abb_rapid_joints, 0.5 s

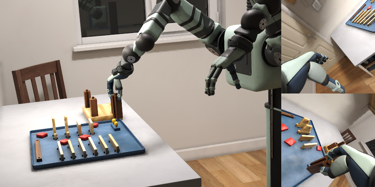R joints 132 1 27 91 66 -22 51, 541 -238 145, 0 -1 -100, 31 -95 1, 22, tips 13 20 104, 20 55 105, 5 55 105, -8 34 52. L joints 156 -13 -59 121 -56 -13 -14, 437 354 265, 0 0 -100, -100 0 0, 81, tips 13 10 103, 18 -89 104, 3 -89 105, -11 -90 102. Torso joints 682. Base. Camera 1152 1436 554, -38 -90 -22, -91 41 -7
T_ROB_R: MoveAbsJ [132.2,0.7,26.8,91.1,65.7,-22.2,50.7], vmax, fine, tool0;
T_ROB_R: g_MoveTo 22.3;
T_ROB_R: Set_thumb [12.9,20.1,104.3];
T_ROB_R: Set_index [19.7,54.9,105.5];
T_ROB_R: Set_middle [4.6,55.1,105.2];
T_ROB_R: Set_ring [-8.4,34.0,51.6];
T_ROB_L: MoveAbsJ [155.7,-13.1,-59.0,120.6,-56.0,-12.7,-13.6], vmax, fine, tool0;
T_ROB_L: g_MoveTo 80.6;
T_ROB_L: Set_thumb [12.6,10.3,103.3];
T_ROB_L: Set_index [17.7,-89.0,104.3];
T_ROB_L: Set_middle [3.4,-89.5,105.3];
T_ROB_L: Set_ring [-10.5,-90.1,102.1];
Set_torso [682.1];
Set_base [0.0,0.0,0.0];

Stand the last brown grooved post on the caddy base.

T_ROB_R: MoveAbsJ [148.6,20.2,14.4,103.0,52.3,-8.8,21.9], vmax, fine, tool0;
T_ROB_R: g_MoveTo 7.3;
T_ROB_R: Set_thumb [14.9,45.8,95.3];
T_ROB_R: Set_index [18.1,40.8,100.5];
T_ROB_R: Set_middle [4.4,42.2,100.2];
T_ROB_R: Set_ring [-8.4,34.0,49.3];
T_ROB_L: MoveAbsJ [155.7,-13.1,-59.0,120.6,-56.0,-12.7,-13.5], vmax, fine, tool0;
